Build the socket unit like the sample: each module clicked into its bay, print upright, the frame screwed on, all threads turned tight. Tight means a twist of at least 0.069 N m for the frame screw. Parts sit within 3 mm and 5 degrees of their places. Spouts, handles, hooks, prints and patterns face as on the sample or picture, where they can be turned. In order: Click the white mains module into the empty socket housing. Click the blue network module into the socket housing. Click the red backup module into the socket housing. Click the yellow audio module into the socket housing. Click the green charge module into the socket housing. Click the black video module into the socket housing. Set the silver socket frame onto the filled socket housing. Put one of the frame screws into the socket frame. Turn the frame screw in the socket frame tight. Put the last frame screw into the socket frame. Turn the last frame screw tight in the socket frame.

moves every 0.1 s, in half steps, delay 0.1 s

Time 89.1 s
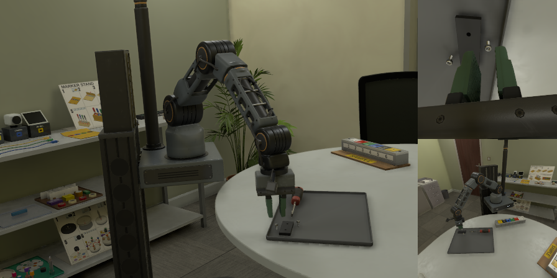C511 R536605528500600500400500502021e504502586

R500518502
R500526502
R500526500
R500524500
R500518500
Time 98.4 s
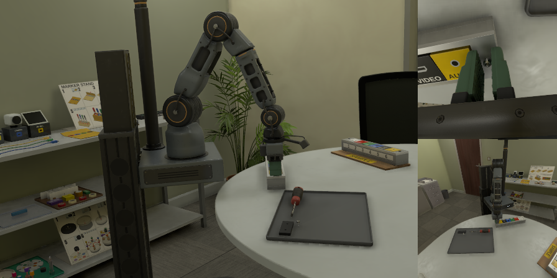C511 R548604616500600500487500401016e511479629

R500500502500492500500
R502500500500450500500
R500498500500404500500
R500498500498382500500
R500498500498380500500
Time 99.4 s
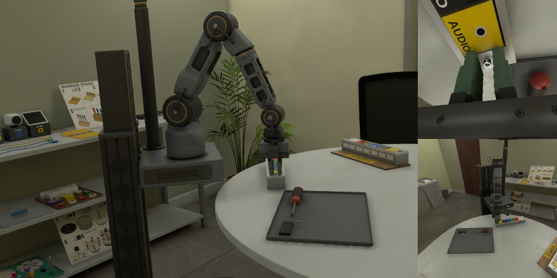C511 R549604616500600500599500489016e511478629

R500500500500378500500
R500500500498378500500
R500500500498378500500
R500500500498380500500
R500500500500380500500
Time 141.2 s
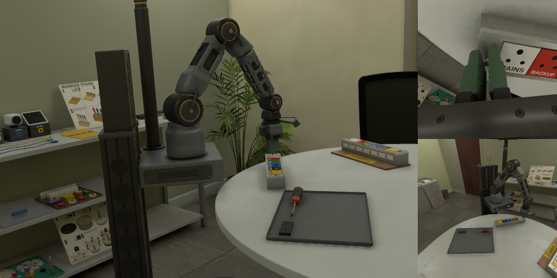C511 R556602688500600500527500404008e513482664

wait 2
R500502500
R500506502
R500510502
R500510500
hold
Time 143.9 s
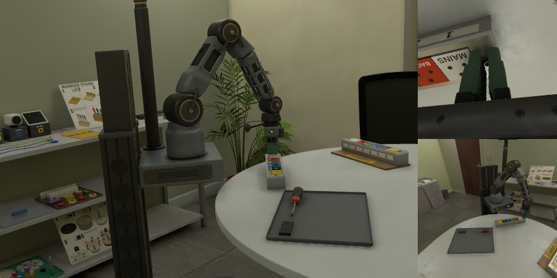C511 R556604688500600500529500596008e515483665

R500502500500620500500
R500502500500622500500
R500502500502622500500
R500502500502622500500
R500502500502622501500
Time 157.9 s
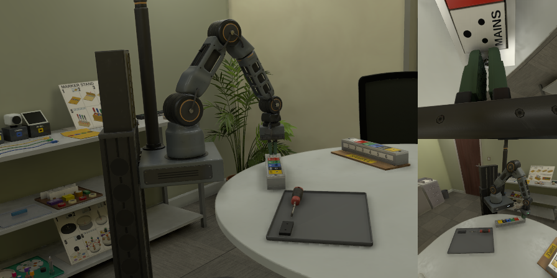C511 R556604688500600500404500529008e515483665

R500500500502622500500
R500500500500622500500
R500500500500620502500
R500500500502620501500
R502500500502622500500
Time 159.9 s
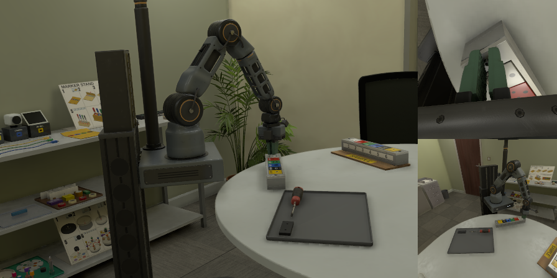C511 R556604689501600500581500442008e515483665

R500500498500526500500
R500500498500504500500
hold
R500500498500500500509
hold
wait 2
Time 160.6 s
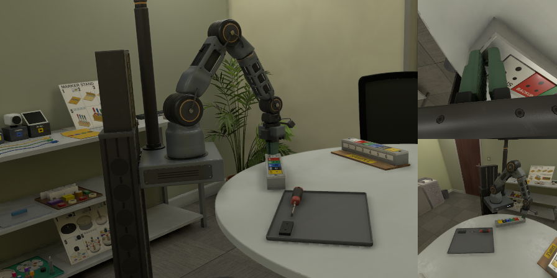C511 R556604688500600500566500425008e515483665

hold
hold
R500498502500490500500
R500498502500448500500
R500500500498404500500
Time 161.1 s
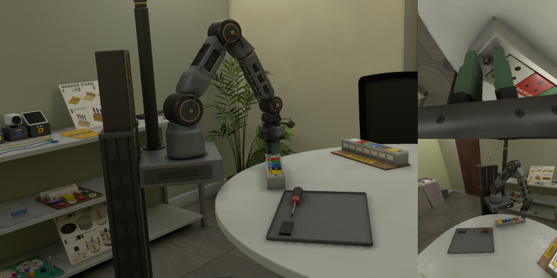C511 R556604688500600500572500430017e515483665

R500500500498384499500
R500500500500380498500
R500500500500378500500
R500500500498378500500
R500500500498378500500
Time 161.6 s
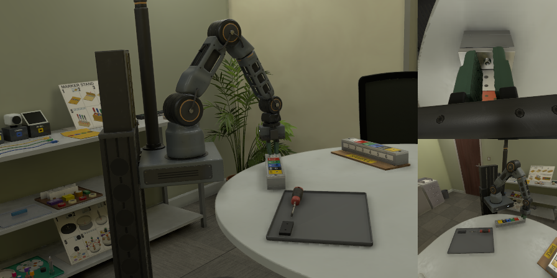C511 R556604688500600500595500530017e515483665

R500500500500378500500
R500500498500380500500
R500500498500380500500
R500500500498378499500
R500500500498378499500
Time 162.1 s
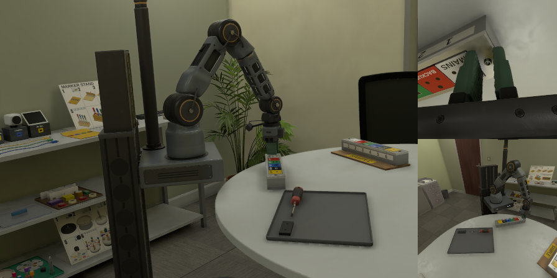C511 R556604688500600500515500599017e515483665

R500500500500378500500
R500500500500378500500
R500500500498378500500
R500500500498378499500
R500500500500380498500
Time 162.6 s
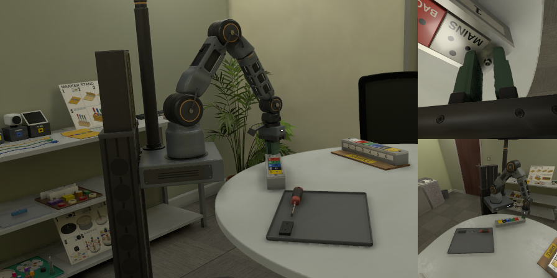C511 R556604688500600500417500556017e515483665

R500500500500380500500
R500500500498378500500
R500500500498378500500
R500500500500378500500
R500500500500378500500
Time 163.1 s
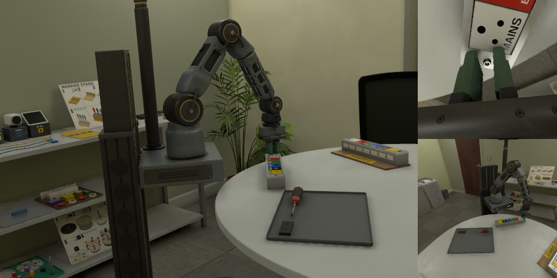C511 R556604688500600500413500450017e515483665

R500500500500378498500
R500500500500378498500
R500498500500378498500
R500498500498388500500
R500500500498428500500
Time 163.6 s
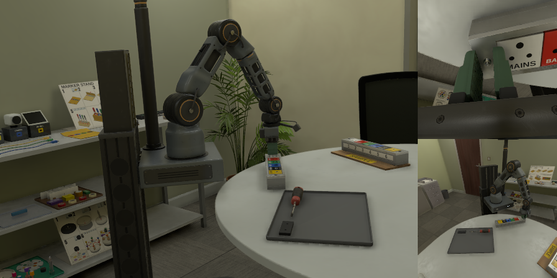C511 R556604688500600500507500400017e515483665

hold
hold
hold
R500500500500500500491
hold
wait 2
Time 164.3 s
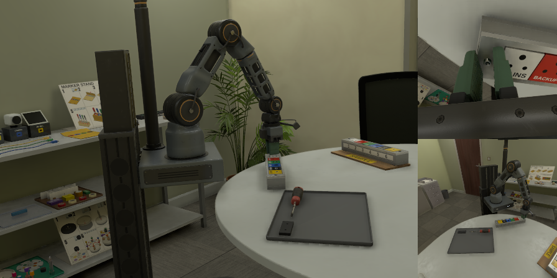C511 R556604688500600499528500404017e515483665

hold
hold
R500500500502526500500
R500500500502574500500
R500500500500608500497
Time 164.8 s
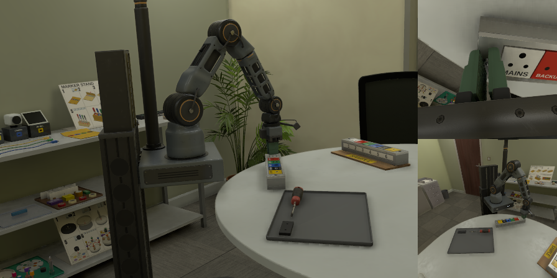C511 R556604688500600500504500400007e515483665

R500500500500620502500
R500500500502622501500
R500500500502622500500
R500500500500620500500
R500500500500620500500
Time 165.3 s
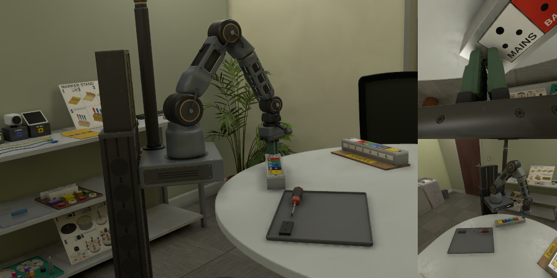C511 R556604688500600500418500443006e515483665

R500500500502620500500
R500500500502620500500
R500500500502622500500
R500500500502622500500
R500500500502620501500
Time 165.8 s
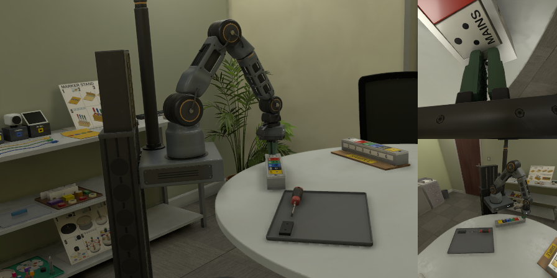C511 R556604688500600500418501558006e515483665

R500500500502620501500
R500500500502620500500
R500500500500620500500
R500500500500622502500
R500498500502622501500
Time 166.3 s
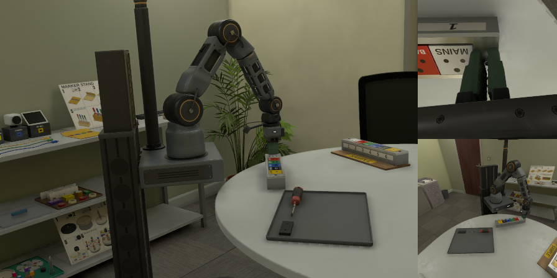C511 R556604688500600499515501599006e515483665

R500500500502620500500
R500500500502620500500
R500500500502622500500
R500500500502622500500
R500500500502620500500
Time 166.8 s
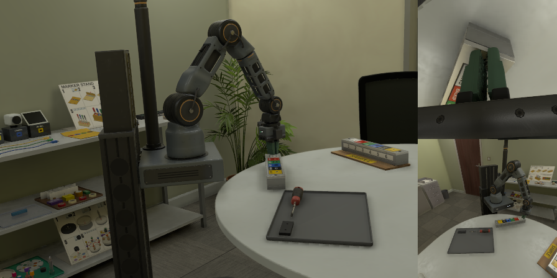C511 R556604688500600499596500529006e515483665

R500500500502620500500
R500500500502620500500
R500498500502620500500
R500498500502594500500
R500498500500548500500
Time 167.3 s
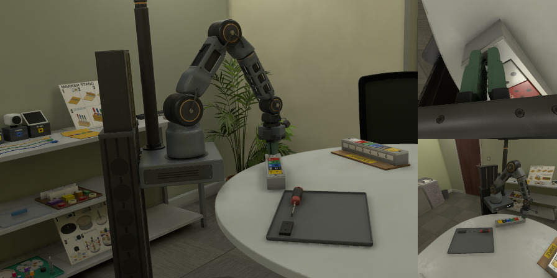C511 R556604688500600500574500433006e515483665

hold
hold
hold
hold
hold
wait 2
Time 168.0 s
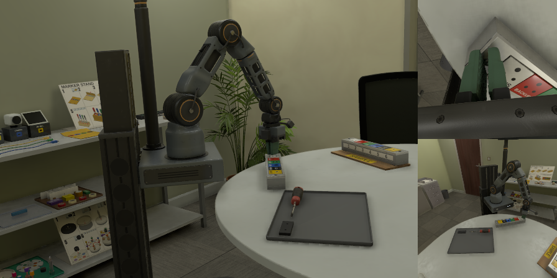C511 R556604688500600500570500429007e515483665

R500496500500500500509
hold
hold
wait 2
R500502498
R500502498500476500500
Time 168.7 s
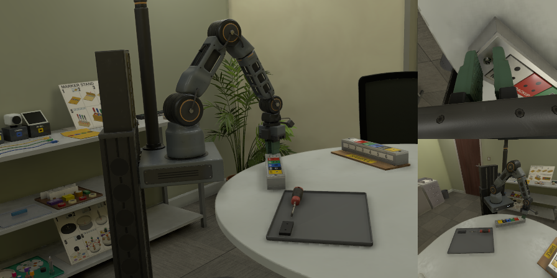C511 R556604688500600500570500429016e515483665

R500500500500436500500
R500498500500406500500
R500498500500396500500
R500500500500394500500
R500500500500394498500
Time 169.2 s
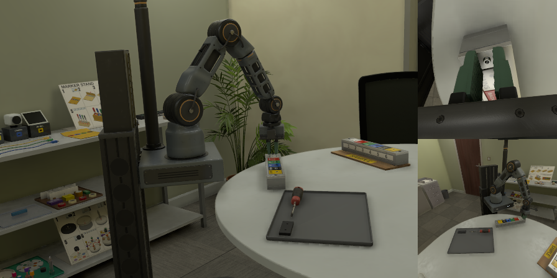C511 R556603688500600500600500500016e515483665

R500500500500394498500
R500500500498394500500
R500500500498394500500
R500500500500394500500
R500502500500418500500
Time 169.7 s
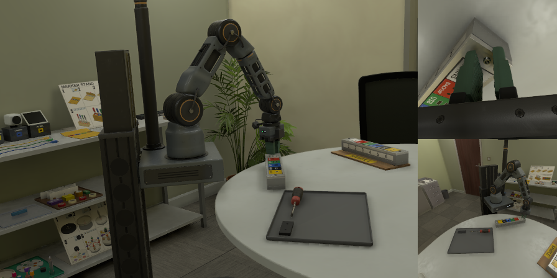C511 R556603688500600500556500583016e515483665

R500504500500458500500
R500504500
hold
hold
R500500500500502500484
hold
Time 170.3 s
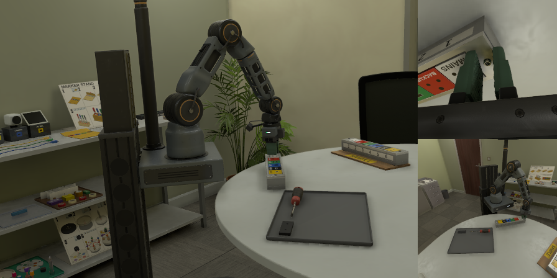C511 R556604688500600500540500592016e515483665

hold
hold
hold
hold
hold
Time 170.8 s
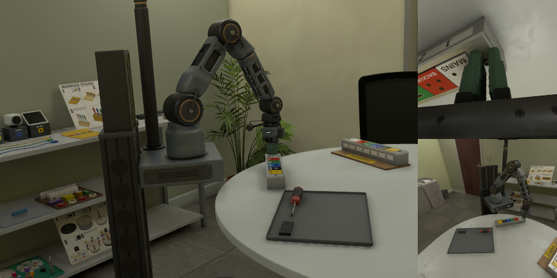C511 R556604688500600500540500591007e515483665

hold
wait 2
R500500500500520500500
R500500500500560500500
R500500500500584500500
R500500500500580500500
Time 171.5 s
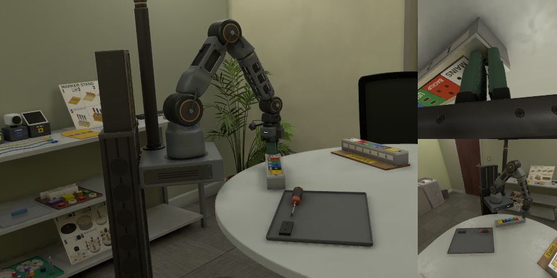C511 R556604688500600500564500577007e515483665

R500500500500566500500
R500500500500554500500
R500500500500536500500
R500500500502516500500
hold
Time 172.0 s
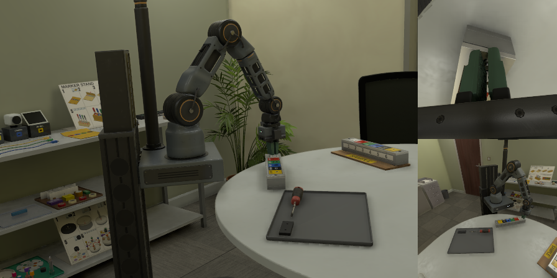C511 R556604688500600500593500537007e515483665

hold
R500498500500500500500
hold
R500498500500512500500
R500498500500532500500
R500498500502546500500
R500498500502552500500
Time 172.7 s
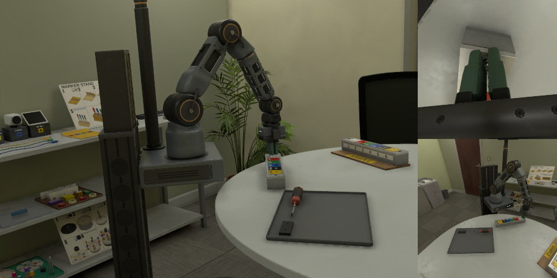C511 R556604688500600499596500526007e515483665

R500498500502542500500
hold
hold
hold
R500498500502522500500
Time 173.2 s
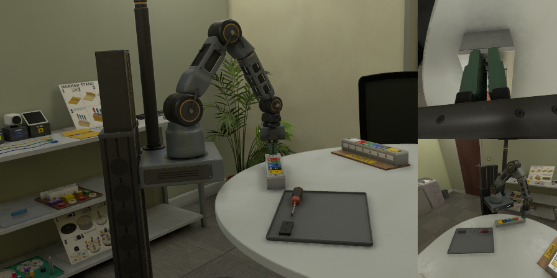C511 R556604688500600499600500499007e515483665

R500498500502544500500
R500498500502552500500
R500498500502548500500
R500498500502532500500
hold
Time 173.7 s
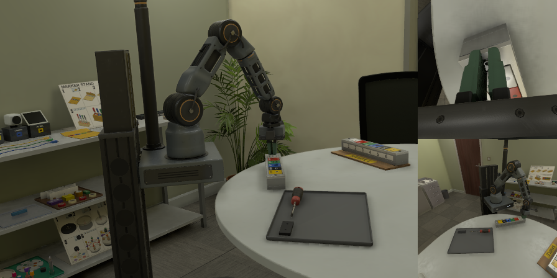C511 R556604688499600500593500464007e515483665

hold
R500498500501500498510
R500498500500500498509
hold
hold
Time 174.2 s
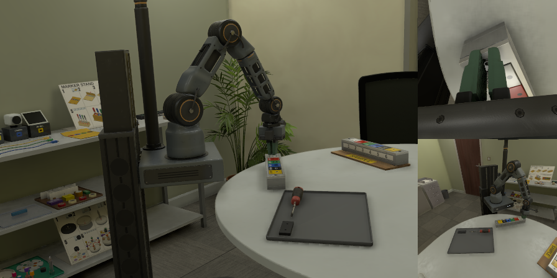C511 R556604688500600499592500461007e515483666

hold
hold
R500500500500492500500
R500500500500454500500
R500498500500412500500
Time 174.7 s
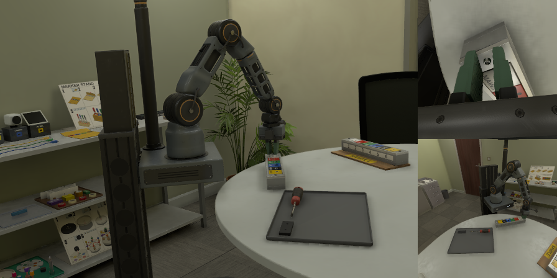C511 R556604688500600499593500463016e515483665

R500498500500392500500
R500498498500388500500
R500500498500388500500
R500500500498388500500
R500500500498386499500
